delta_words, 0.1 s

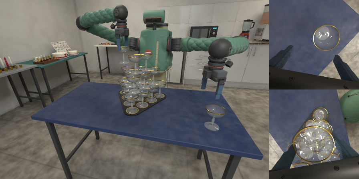R -83 124 965, 0 100 0, 42 0 91, 91. L 370 306 615, 0 100 1, 10 1 -99, 102. Base. Camera 1220, -1 42 91, 100 3 0

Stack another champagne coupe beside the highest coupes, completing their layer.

R right 42 up 4 near 15 cw 8 close 5 L right 24 down 31 near 24 tipaway 0 B500500500
